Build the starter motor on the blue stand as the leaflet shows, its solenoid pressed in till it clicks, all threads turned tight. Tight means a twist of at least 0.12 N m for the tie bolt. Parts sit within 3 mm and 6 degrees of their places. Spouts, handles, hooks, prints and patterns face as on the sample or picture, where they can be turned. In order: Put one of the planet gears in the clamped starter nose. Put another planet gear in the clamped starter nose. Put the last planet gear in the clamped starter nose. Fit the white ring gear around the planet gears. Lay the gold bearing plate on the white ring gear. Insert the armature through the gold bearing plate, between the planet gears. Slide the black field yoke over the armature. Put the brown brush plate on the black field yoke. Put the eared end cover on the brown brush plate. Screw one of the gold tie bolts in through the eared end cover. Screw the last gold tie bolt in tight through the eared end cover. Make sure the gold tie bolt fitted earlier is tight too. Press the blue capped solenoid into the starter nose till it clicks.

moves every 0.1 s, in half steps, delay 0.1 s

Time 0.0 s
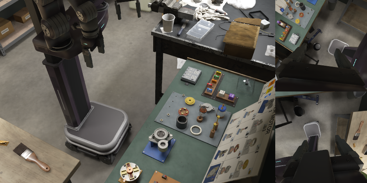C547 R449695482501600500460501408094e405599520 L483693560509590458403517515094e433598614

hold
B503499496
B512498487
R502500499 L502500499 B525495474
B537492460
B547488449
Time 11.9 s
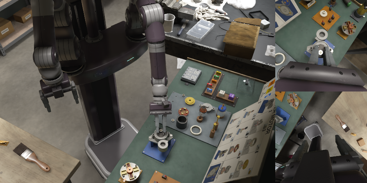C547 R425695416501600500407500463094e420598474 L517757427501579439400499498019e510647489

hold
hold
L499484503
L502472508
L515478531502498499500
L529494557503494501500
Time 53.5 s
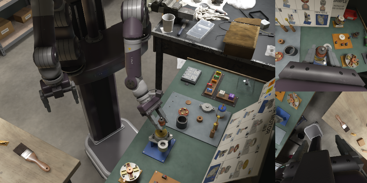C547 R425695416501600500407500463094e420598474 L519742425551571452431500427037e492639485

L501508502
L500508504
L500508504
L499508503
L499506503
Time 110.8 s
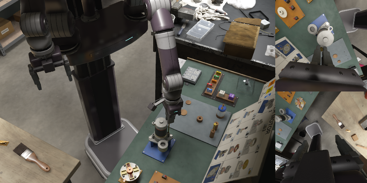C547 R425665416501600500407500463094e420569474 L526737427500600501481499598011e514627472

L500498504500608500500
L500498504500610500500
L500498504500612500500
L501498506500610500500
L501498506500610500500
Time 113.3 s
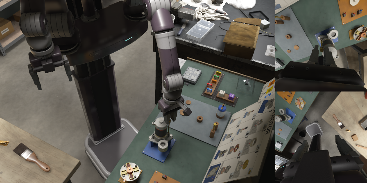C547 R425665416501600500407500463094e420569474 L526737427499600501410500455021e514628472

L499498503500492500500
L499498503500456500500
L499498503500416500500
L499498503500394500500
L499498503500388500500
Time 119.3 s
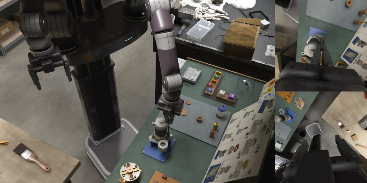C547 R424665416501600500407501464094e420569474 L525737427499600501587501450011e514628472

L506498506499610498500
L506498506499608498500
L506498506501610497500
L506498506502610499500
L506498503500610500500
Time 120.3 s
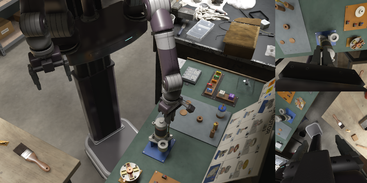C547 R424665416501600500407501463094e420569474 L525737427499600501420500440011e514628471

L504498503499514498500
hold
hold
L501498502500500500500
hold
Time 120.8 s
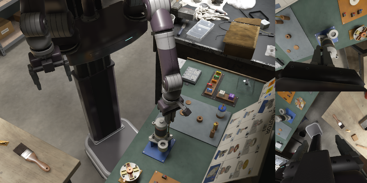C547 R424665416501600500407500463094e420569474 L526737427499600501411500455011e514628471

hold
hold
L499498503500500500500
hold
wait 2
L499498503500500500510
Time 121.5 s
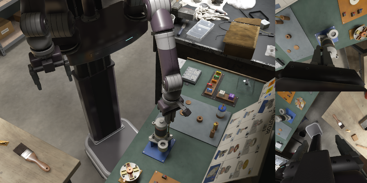C547 R425665416501600500407500463094e420569474 L526737427499600502410500456011e514628471

L501498502500500500509
L504498503497498499500
hold
hold
hold
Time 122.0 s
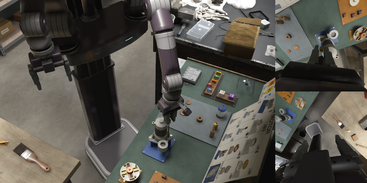C547 R425665416501600500407500464094e420569474 L526737427500600501411500455020e514627472

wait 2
L501482502
L504468503500496500500
L520470507500476500500
L537482509500452500500
L546496509500430500500
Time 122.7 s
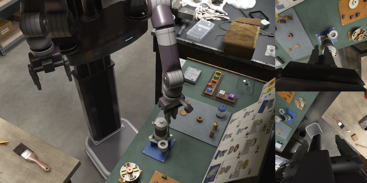C547 R424665416501600500407500463094e420569474 L527732427500600501414500449020e514624473

L549506510500414500500
L551514511498408501500
L556518510498408501503
L562522514500406500500
L567524513500408500500
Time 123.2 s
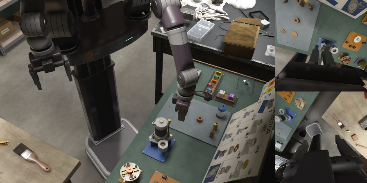C547 R425665416501600500407500463094e420569474 L541735429499600500472500404020e522627474

L571526513500406500500
L571528513499406498500
L571528513499408498500
L569526513500408500500
L564524513500408500500
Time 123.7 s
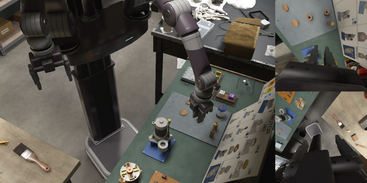C547 R425665416501600500407500463094e420569474 L559742432499600500554500416023e533637476

L557524512500408500500
L550522511500408500500
L544520510502414499500
L542524509501436497500
L536528508499460498500
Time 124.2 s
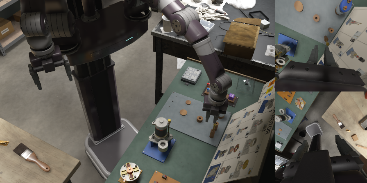C547 R425665416501600500407500463094e420569474 L574749434499600501598501482023e541648478

L522518506499482498500
L506506503500494500500
hold
hold
hold
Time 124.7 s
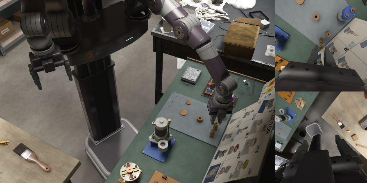C547 R425665416501600500407500463094e420569474 L579753435499600501600501501023e544655479

hold
L500498500
hold
L498498501
hold
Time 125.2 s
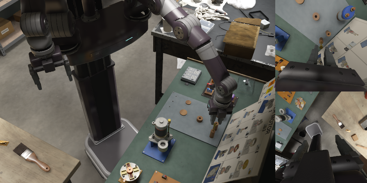C547 R425665416501600500407500463094e420569474 L579753435499600501600501501023e544655479

hold
L498510501
L500522500
L499524503
L499518503
Le501504497
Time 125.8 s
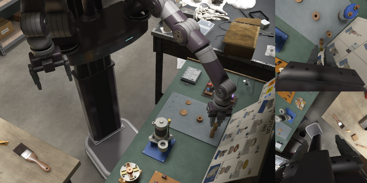C547 R425665416501600500407500463094e420569474 L579757435499600501600501501023e543660479

hold
hold
L499498503499502498484
L499500503
hold
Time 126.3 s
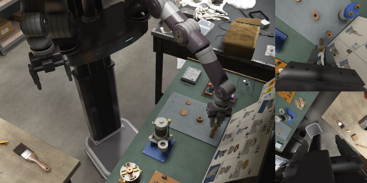C547 R425665416501600500407500463094e420569474 L579758435500600500600500500011e544660479

hold
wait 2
L499476503
L499450503
L498426501
L496414502
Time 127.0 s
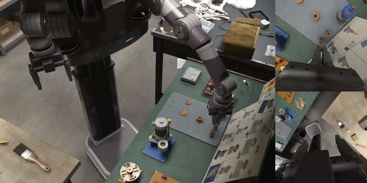C547 R425665416500600500407500463094e420569474 L579751435500600500600500500010e544655479

L496408502501498502500
L492412502501492502500
L471426498500474500500
L445444496501454502500
L431454495501432502500
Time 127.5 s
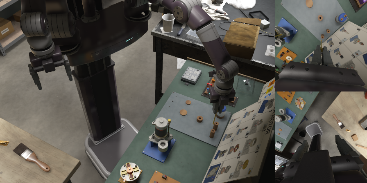C547 R425665416500600500407500463094e420569474 L575731434500600500599500513010e541634479

L425456493499416503500
L419454490499410503500
L412452489501408502500
L408450491501410502500
L407450489499408503500
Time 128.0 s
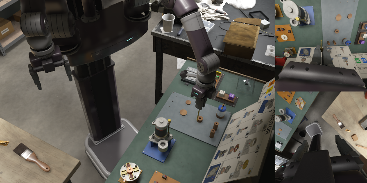C547 R425665416500600500407500463094e420569474 L554719432500600500563500577010e530619479

L407450489499408503500
L407450489501410502500
L406450490501410502500
L408452491501410502500
L414458493499408503500
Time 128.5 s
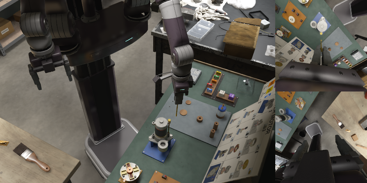C547 R425665416500600500407500463094e420569474 L531707428500600500487500599010e515607480

L420468492499410503500
L430486493501410502500
L442504493500410500500
L455526497500410500500
L467542498498414501500
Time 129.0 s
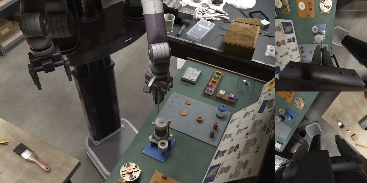C547 R425665416501600500407500463094e420569474 L512703426500600501419500558010e505602480

L481548499498430501500
L492542502498450501500
L497522504498474501500
L500506504
L500498504500498500500
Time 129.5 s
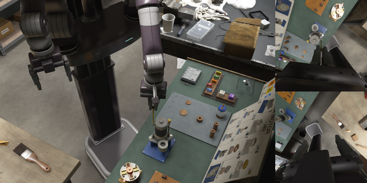C547 R425665416501600500407500463094e420569474 L509713425500600500401500515010e503608476

L500498504
hold
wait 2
L502498504
L503498505
hold
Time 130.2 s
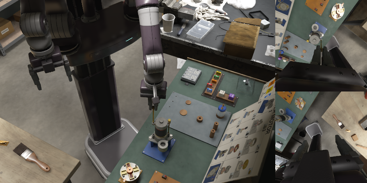C547 R425665416501600500407500463094e420569474 L509713426500600501401500515010e503608476

hold
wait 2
L500500504
L500502504
L500506504
L502508504
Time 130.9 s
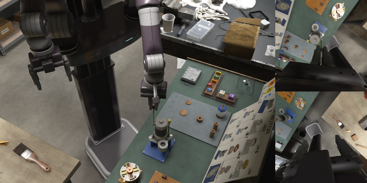C547 R425665416501600500407500463094e420569474 L509713426500600501401500515010e503608476

L501508502
L501506502
hold
hold
hold
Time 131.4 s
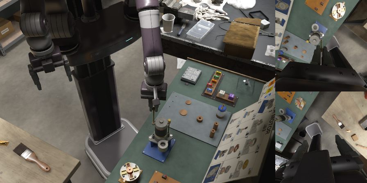C547 R425665416501600500407500463094e420569474 L509715426500600501401500515010e503610476

L500514504
L499534503
L501548502
L501554502
L501558502
L499556503
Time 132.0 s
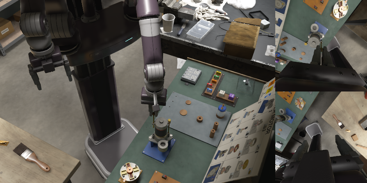C547 R425665416501600500407500463094e420569474 L509724426500600501401499515010e503616473

L500544504
L500532504
L502520504
L501512502
L501504502
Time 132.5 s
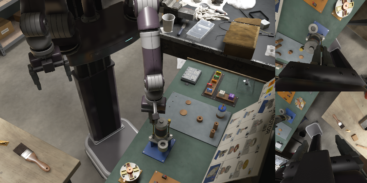C547 R425665416501600500407500463094e420569474 L509735426500600501401500515010e504624469

hold
hold
hold
L501498502500546500508
L501498502500592500500
L499498503498610501500
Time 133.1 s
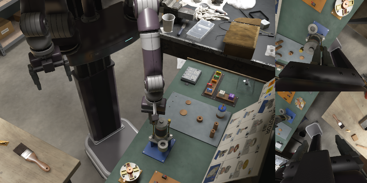C547 R425665416501600500407500463094e420569474 L509736426500600501404499527011e504625469

L499498503498612501500
L499498503500614500500
L497498504500612500500
L497498504500614500500
L498498505500614500500
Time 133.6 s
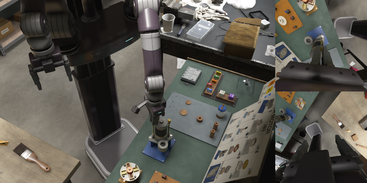C547 R425665416501600500407500463094e420569474 L509736426500600501472499596011e504625469

L498498505500612500500
L497498506500614500500
L498498508500612500500
L498498508502612499500
L498498508502614499500
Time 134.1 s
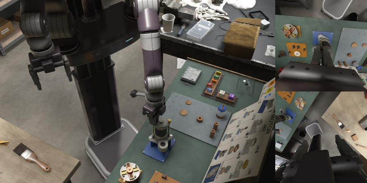C547 R425665416501600500407500463094e420569474 L509736425500600500567500574011e504624469

L499498510502612499500
L500498509502612499500
L500498509502614499500
L500498509502614499500
L500498509502614499500
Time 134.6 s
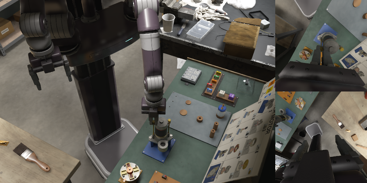C547 R424665416501600500407501464094e420569474 L509736425500600500598500481011e504624469

L502498508502614499500
L503498510502614499500
L502498508501612497500
L504498507501614497500
L504498507499614498500
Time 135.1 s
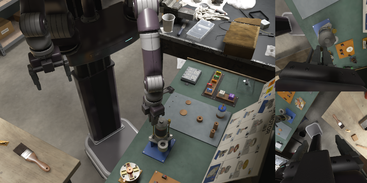C547 R424665416501600500407501463094e420569474 L509736425499600500535500406011e504624469

L504500507500612500500
L504498507502612499500
L505498504501612497500
L505498504499614498500
L505500504499608498500
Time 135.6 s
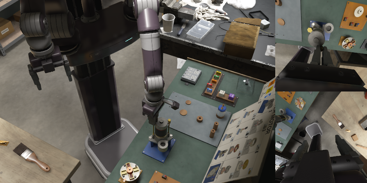C547 R425665416501600500407500463094e420569474 L509736426499600501439500421011e504625469

L504498503499574498500
L502498504500540500510
L502498504500516500500
hold
hold
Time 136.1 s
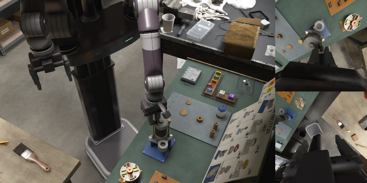C547 R425665416501600500407500463094e420569474 L509736426499600501405499468021e504625469

L500498504500492500500
L499498503500456500500
L501498502500414500500
L501498502500394500500
L502498504500392500500
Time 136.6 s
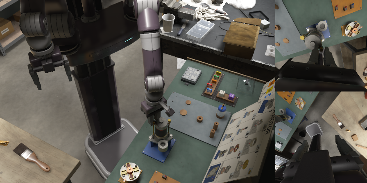C547 R425665416501600500407500464094e420569474 L509736426500600501419500441021e504625469

L500498504500390500500
L500498504500390500500
L499498503500390500500
L499498503500392500500
L501498502500392500500
